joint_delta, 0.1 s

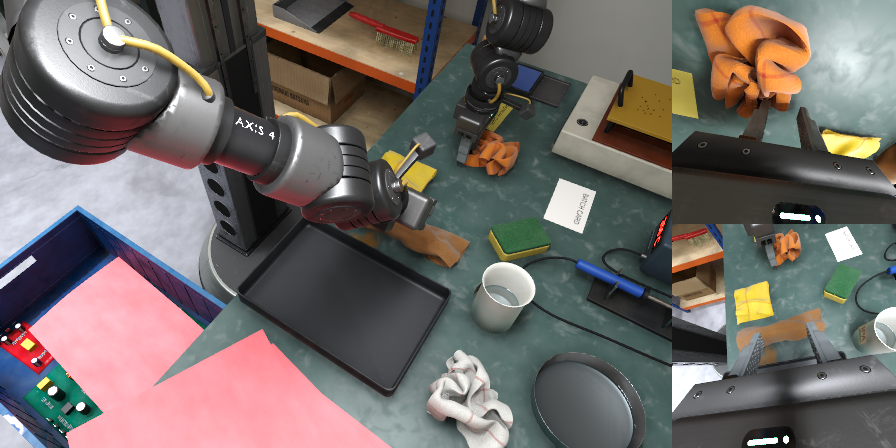R joints 59 42 -106 88 -22 14 40, 458 -168 175, 0 70 -71, 100 0 0, 60. L joints 57 11 -115 64 -49 -16 -37, 449 140 36, -1 0 -100, -1 -100 0, 39. Torso joints 946. Base. Camera 637 -634 741, -35 51 -79, 83 56 0

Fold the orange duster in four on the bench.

L483485494456519513480496
